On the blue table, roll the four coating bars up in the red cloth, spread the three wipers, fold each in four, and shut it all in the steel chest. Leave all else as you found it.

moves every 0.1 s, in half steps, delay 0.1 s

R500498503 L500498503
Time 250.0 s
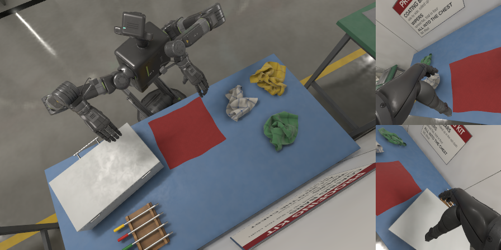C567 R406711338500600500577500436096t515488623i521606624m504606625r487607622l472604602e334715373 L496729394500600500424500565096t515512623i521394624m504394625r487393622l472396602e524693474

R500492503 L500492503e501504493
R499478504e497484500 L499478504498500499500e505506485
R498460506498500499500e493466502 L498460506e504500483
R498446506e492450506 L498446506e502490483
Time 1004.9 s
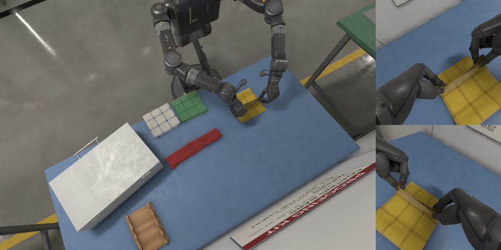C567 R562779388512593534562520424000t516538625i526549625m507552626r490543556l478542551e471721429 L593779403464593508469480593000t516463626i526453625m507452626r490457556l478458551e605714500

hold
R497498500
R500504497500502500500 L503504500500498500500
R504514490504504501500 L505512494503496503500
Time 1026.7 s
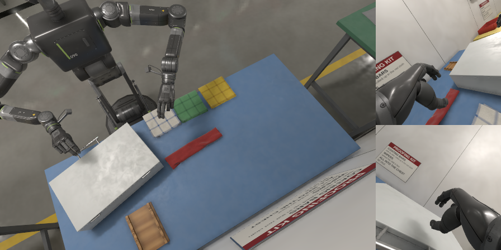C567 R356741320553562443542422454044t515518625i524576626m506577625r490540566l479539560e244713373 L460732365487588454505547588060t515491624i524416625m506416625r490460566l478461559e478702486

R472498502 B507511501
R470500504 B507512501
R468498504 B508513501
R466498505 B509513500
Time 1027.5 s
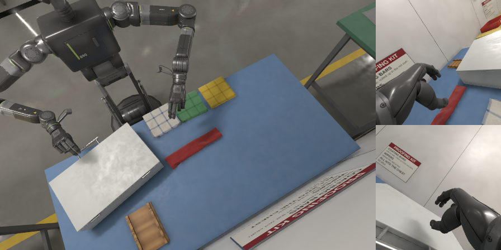C567 R356741321553562442542421454044t514518625i524576626m506577625r490540566l479539560e248704379 L473732365487588454505547588060t515491624i524416625m506416625r490460566l478461559e491702486

R464498506 B509514501
R463498503 B509514500
R463500503 B509514500
R463498503 B509514501
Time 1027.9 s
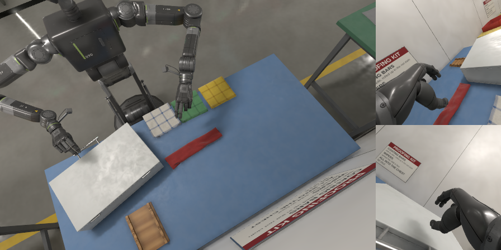C567 R356741321553562442542421454044t515518625i524576626m506577625r490540566l479539560e252697381 L481732365487588454505547588060t515491624i524416625m506416625r490460566l478461559e499702485

R466498502 B509514501
R466498502 B509514501
R468498504 B508514500
R468498504 B507513500
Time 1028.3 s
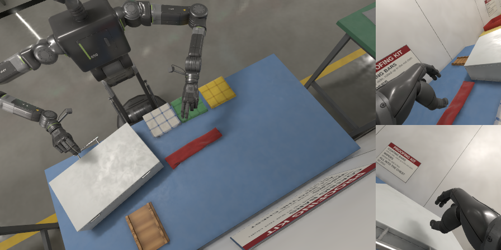C567 R356740321553562442542421454044t515518625i524576626m506577625r490540566l479539560e257691384 L488732365487588454504547588060t515491624i524416625m506416625r490460566l478461559e506702485

R468500504 B507512500
R470500504 B507511501
R472498502 B507511501
R475498502 B507510500
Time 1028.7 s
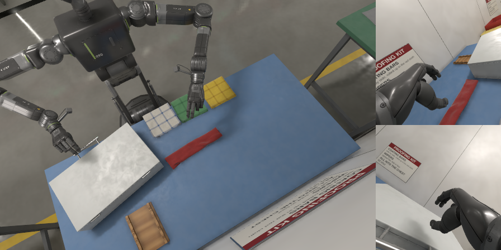C567 R356741321554562442542421455044t515518625i524576626m506577625r490540566l479539560e262686386 L494732365487588454504547588060t515491624i524416625m506416625r490460566l478461559e511702485

R477500502 B506509500
R480500501 B505508500
R480498501 B504508501
R483498501 B504507500
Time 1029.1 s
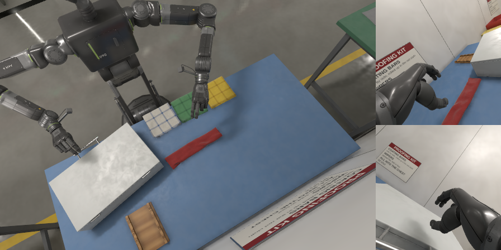C567 R356741321553562443542422454044t515518625i524576626m506577625r490540566l479539560e265682387 L499732364487588454504547588060t515491624i524416625m506416625r490460566l478461559e516702485

R487498502 B503505500
R490498502 B503504500
R492498501
R494500500 B501502500
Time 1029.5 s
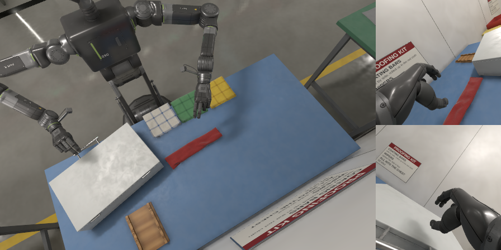C567 R356740321553562442542421455044t515518625i524576626m506577625r490540566l479539560e267680388 L501732364487588454504547588060t515491624i524416625m506416625r490460566l478461559e518702485

hold
hold
hold
hold
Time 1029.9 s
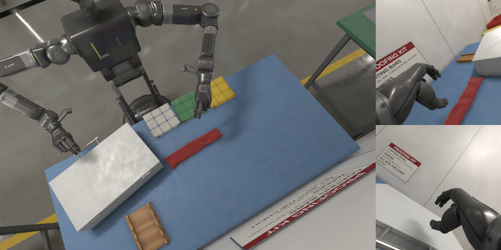C567 R356741321553562442542421455044t515518625i524576626m506577625r490540566l479539560e268680388 L501732364487588454504547588060t515491624i524416625m506416625r490460566l478461559e518702485

R493506520498500499500
R487514539498502499500
R482516551497502497500
R482518551497502497500
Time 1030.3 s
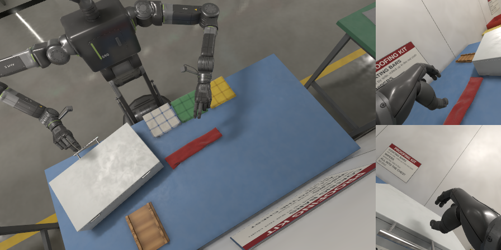C567 R354743328554561441541420455044t515518625i524576626m506577625r490540566l479539560e268679388 L501732364487588454504547588060t515491624i524416625m506416625r490460566l478461559e518702485

R484522547497502497500
R484526539497502497500t500502500i500498500m500498500
R486536535494502495500
R484544528491500492500
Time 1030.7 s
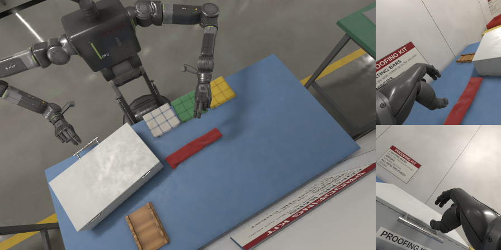C567 R350748336554557438538418457041t515519625i524575626m506575625r490540566l479539560e268681388 L501732364487588454504547588060t515491624i524416625m506416625r490460566l478461559e518702485

R486552522489500491500
R487550518491500492500
R492534512494500495500
hold
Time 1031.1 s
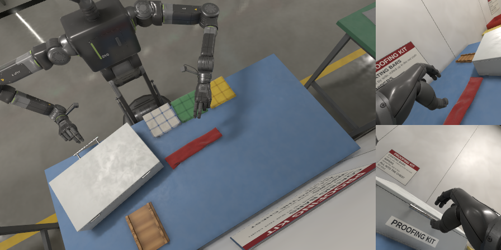C567 R348758340557550435533414462040t515520625i524574626m506575625r490540566l479539560e269691385 L501732364487588454504547588060t515491624i524416625m506416625r490460566l478461559e518703485

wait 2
R500498500
hold
R501500498
hold
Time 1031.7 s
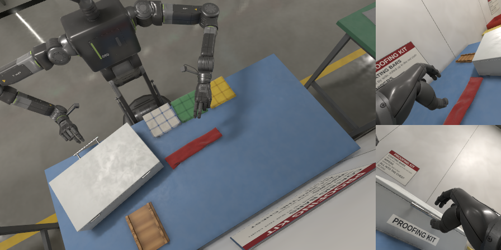C567 R347758340557550435533413462040t515520625i524574626m506575625r490540566l479539560e269691385 L501732364487588454504547588060t515491624i524416625m506416625r490460566l478461559e518702485

hold
hold
R508506491498500499500t500503500i500496500m500497500
R514512481497500497500t500505500i500495500m500495500
